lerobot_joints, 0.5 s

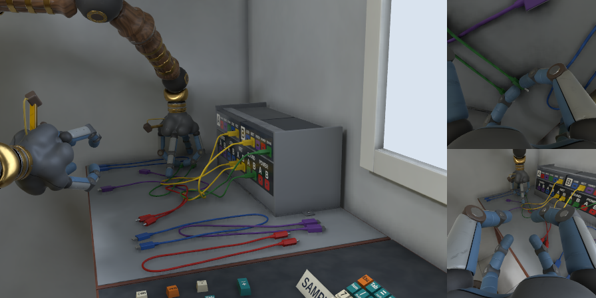R joints 75 83 -147 140 -83 -29 -97, 441 -68 979, 54 82 -18, 52 -49 -69, 54, tips 0 -37 179, 37 0 179, 0 37 179, -37 0 179. L joints -21 90 122 81 -95 -58 -83, 740 400 803, 1 -1 -100, -91 42 -2, 6, tips 0 8 162, 146 0 158, -1 -18 161, -146 0 158. Torso joints 348. Base. Camera 460 -1056 1209, 27 93 -23, 96 -29 -3
{"right_j1.pos": 75.3, "right_j2.pos": 83.1, "right_j3.pos": -147.5, "right_j4.pos": 140.4, "right_j5.pos": -83.2, "right_j6.pos": -29.4, "right_j7.pos": -97.3, "right_grip.pos": 28, "right_thumb_x.pos": 0.0, "right_thumb_y.pos": -37.2, "right_thumb_z.pos": 178.7, "right_index_x.pos": 36.9, "right_index_y.pos": 0.0, "right_index_z.pos": 178.6, "right_middle_x.pos": -0.3, "right_middle_y.pos": 36.7, "right_middle_z.pos": 178.9, "right_ring_x.pos": -36.8, "right_ring_y.pos": -0.3, "right_ring_z.pos": 179.1, "left_j1.pos": -20.9, "left_j2.pos": 90.2, "left_j3.pos": 122.4, "left_j4.pos": 80.7, "left_j5.pos": -95.2, "left_j6.pos": -57.6, "left_j7.pos": -83.5, "left_grip.pos": 3, "left_thumb_x.pos": 0.0, "left_thumb_y.pos": 8.4, "left_thumb_z.pos": 162.5, "left_index_x.pos": 145.7, "left_index_y.pos": 0.0, "left_index_z.pos": 157.9, "left_middle_x.pos": -0.7, "left_middle_y.pos": -17.7, "left_middle_z.pos": 160.6, "left_ring_x.pos": -145.5, "left_ring_y.pos": 0.3, "left_ring_z.pos": 157.7, "t1.pos": 347.6, "forward.pos": 0.0, "left.pos": 0.0, "turn_left.pos": 0.0}

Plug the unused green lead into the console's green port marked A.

{"right_j1.pos": 75.4, "right_j2.pos": 83.0, "right_j3.pos": -147.6, "right_j4.pos": 140.4, "right_j5.pos": -83.6, "right_j6.pos": -29.4, "right_j7.pos": -97.2, "right_grip.pos": 28, "right_thumb_x.pos": 0.0, "right_thumb_y.pos": -37.3, "right_thumb_z.pos": 178.7, "right_index_x.pos": 37.0, "right_index_y.pos": 0.0, "right_index_z.pos": 178.6, "right_middle_x.pos": -0.3, "right_middle_y.pos": 36.8, "right_middle_z.pos": 178.9, "right_ring_x.pos": -36.4, "right_ring_y.pos": -0.1, "right_ring_z.pos": 179.1, "left_j1.pos": -22.2, "left_j2.pos": 92.6, "left_j3.pos": 120.6, "left_j4.pos": 82.6, "left_j5.pos": -97.5, "left_j6.pos": -59.6, "left_j7.pos": -82.8, "left_grip.pos": 0, "left_thumb_x.pos": 0.0, "left_thumb_y.pos": 0.4, "left_thumb_z.pos": 156.5, "left_index_x.pos": 131.0, "left_index_y.pos": 0.0, "left_index_z.pos": 169.5, "left_middle_x.pos": 0.3, "left_middle_y.pos": -6.7, "left_middle_z.pos": 154.6, "left_ring_x.pos": -130.0, "left_ring_y.pos": 0.3, "left_ring_z.pos": 168.5, "t1.pos": 348.9, "forward.pos": 0.1, "left.pos": -0.1, "turn_left.pos": 0.0}
